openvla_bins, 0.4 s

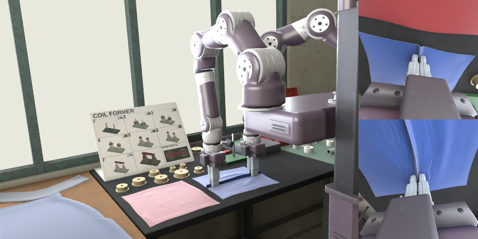R 290 207 1238, 7 98 18, -44 -13 89, 7. L 128 232 1161, 6 98 19, -45 -14 88, 5. Base. Camera 460, -7 -98 -18

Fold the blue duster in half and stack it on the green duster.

128 125 128 128 128 128 19 128 124 127 128 128 128 18 128 128 128
